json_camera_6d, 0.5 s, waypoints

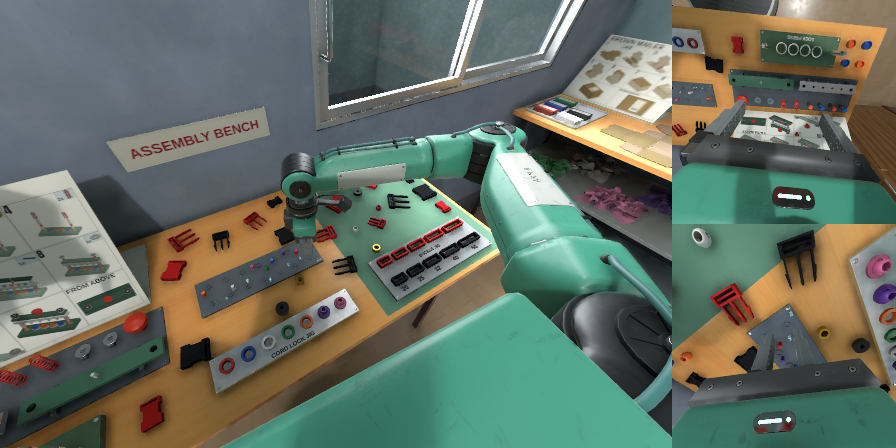R -70 51 645, 0 68 73, 11 73 -68, 28. L -503 151 245, 0 68 73, -91 31 -28, 110. Base. Camera 570, 0 -68 -74
{"right": {"position": [-0.070, 0.051, 0.645], "rotation": [0.994, -0.081, 0.072, 0.108, 0.726, -0.679], "gripper": 0.028}, "left": {"position": [-0.503, 0.151, 0.245], "rotation": [0.418, 0.665, -0.619, -0.908, 0.309, -0.282], "gripper": 0.110}, "base": [0.000, 0.000, 0.000]}

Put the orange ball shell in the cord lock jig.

{"right": {"position": [-0.123, -0.086, 0.785], "rotation": [0.947, -0.241, 0.213, 0.321, 0.696, -0.642], "gripper": 0.028}, "left": {"position": [-0.504, 0.152, 0.246], "rotation": [0.418, 0.664, -0.620, -0.908, 0.308, -0.283], "gripper": 0.110}, "base": [0.000, 0.000, 0.000]}
